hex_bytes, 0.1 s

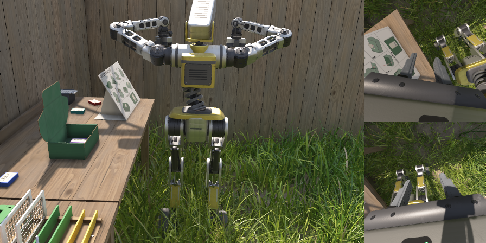R 330 371 2133, 0 100 0, 100 0 -5, 63. L -111 372 2158, 0 100 0, 74 0 -68, 40. Base. Camera 1483, 1 35 94, 100 -2 0

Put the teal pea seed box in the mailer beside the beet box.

8078008048008008006C6800800800800800800A348207FE835
